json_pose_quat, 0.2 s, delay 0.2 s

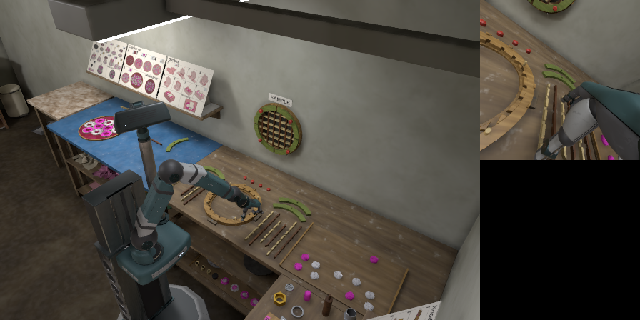R 269 503 100, 0 0 -100, 41 91 0, 71, tips 15 -12 123, 16 104 124, 6 44 77. Base. Camera 1039 -524 1393, -51 62 -59, 77 63 -1
{"arm": {"position": [0.269, 0.503, 0.100], "rotation": [0.000, -0.209, -0.978, 0.000], "gripper": 0.071, "thumb": [0.015, -0.012, 0.123], "index": [0.016, 0.104, 0.124], "middle": [0.006, 0.044, 0.077]}, "base": [0.000, 0.000, 0.000]}

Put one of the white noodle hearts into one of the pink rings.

{"arm": {"position": [0.281, 0.502, 0.099], "rotation": [0.000, -0.218, -0.976, 0.000], "gripper": 0.048, "thumb": [0.015, 0.004, 0.124], "index": [0.015, 0.091, 0.125], "middle": [0.006, 0.043, 0.075]}, "base": [0.000, 0.000, 0.001]}
